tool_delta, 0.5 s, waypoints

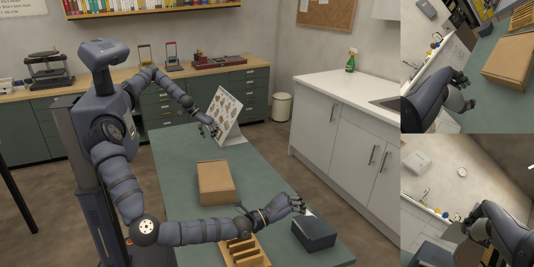R 301 669 685, 87 42 25, 41 -91 12, 0, tips 15 38 124, 21 49 125, 4 53 125, -13 50 121, -27 49 109. L 2 686 1252, 15 99 -8, -85 17 50, 36, tips 14 -21 124, 21 -73 126, 4 -72 126, -13 -73 122, -28 -75 109. Base. Camera 1664, -3 47 88, 100 6 0

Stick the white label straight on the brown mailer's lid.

R500500500t500506498i500500499m500498499r500500500l500500500 L500500500500500500501t500500500i500500500m500501499r500500500l500500500 B482500506
